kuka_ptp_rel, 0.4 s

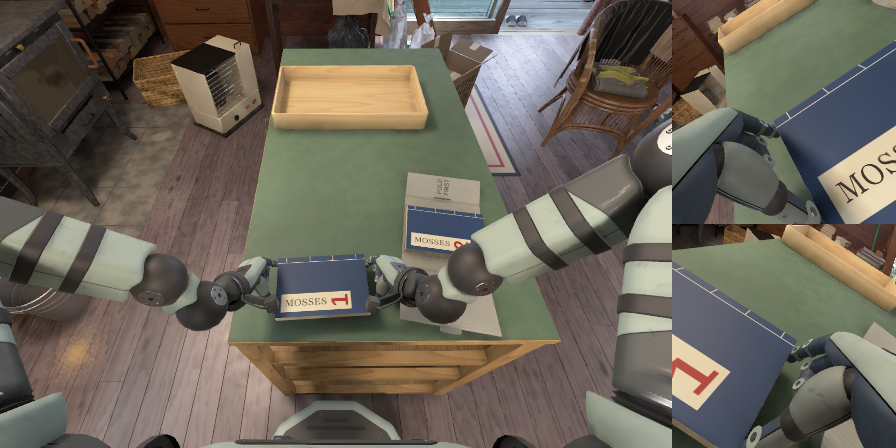R joints 118 24 31 136 13 48 -5, 395 -68 874, -2 37 -93, 100 5 0, 61, tips 11 -11 103, 12 88 103, 5 37 63, -8 34 56. L joints 115 40 30 139 16 50 -14, 396 126 869, 4 -36 -93, -100 -8 -1, 61, tips 10 10 103, 12 -90 104, 5 -37 63, -9 -33 55. Torso joints 735. Base. Head 0 54. Camera 127 1 1458, 58 0 -81, 0 -100 0

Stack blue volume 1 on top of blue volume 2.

R: PTP_REL {A1 0.49, A2 2.14, A3 -0.95, A4 -0.04, A5 -1.45, A6 -1.14, A7 -2.83}
R: GRIP(46.3)
R: SET_thumb({thumb_x 2.3, thumb_y 0.8, thumb_z 0.5})
R: SET_index({index_x -0.4, index_y -6.1, index_z 1.0})
L: PTP_REL {A1 0.39, A2 -2.65, A3 0.94, A4 -0.95, A5 1.94, A6 -0.90, A7 3.74}
L: GRIP(60.0)
L: SET_thumb({thumb_x 1.1, thumb_y -0.7, thumb_z -0.1})
L: SET_index({index_x 1.9, index_y 0.6, index_z 0.5})
